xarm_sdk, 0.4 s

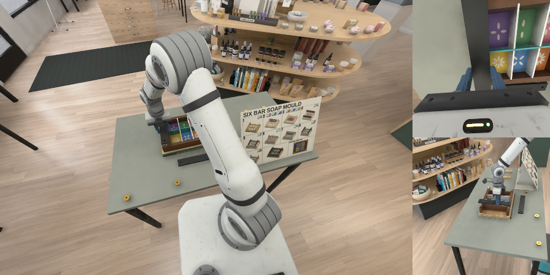R 543 266 938, 0 0 -100, 8 -100 0, 38. Base. Camera -3 137 1563, 59 -11 -80, -18 -98 0
arm.set_servo_cartesian([542.6, 265.9, 938.3, 179.9, -0.2, 4.6])
arm.set_gripper_position(291)
base.move(0.0, 0.0, 0.0)

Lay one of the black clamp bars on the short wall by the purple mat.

arm.set_servo_cartesian([544.2, 266.0, 934.1, 179.8, -0.4, 5.0])
arm.set_gripper_position(0)
